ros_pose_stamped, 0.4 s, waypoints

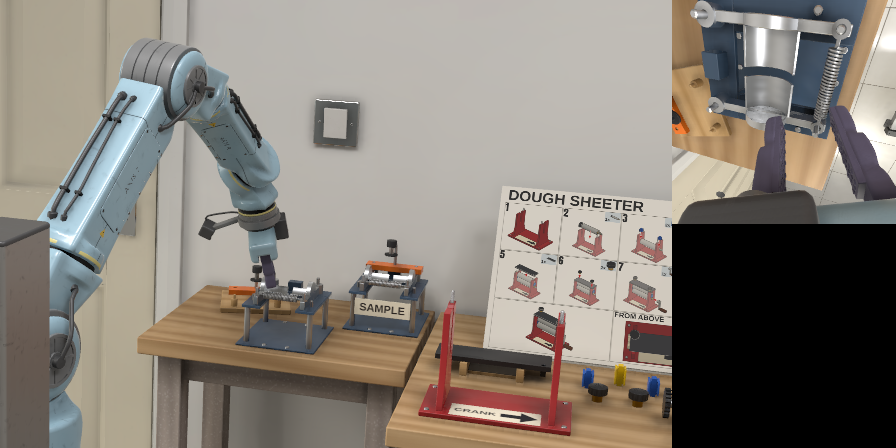R 645 -147 124, 27 -14 -95, -93 -31 -22, 33. Camera -1117 -629 604, 96 20 -21, 22 -97 6
pose: {position: {x: 0.6449, y: -0.1471, z: 0.1244}, orientation: {x: -0.794, y: 0.587, z: -0.153, w: 0.023}}
gripper: {position: 0.0330}

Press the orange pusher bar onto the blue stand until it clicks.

pose: {position: {x: 0.6797, y: -0.1283, z: 0.1327}, orientation: {x: -0.934, y: 0.308, z: -0.174, w: 0.042}}
gripper: {position: 0.0329}
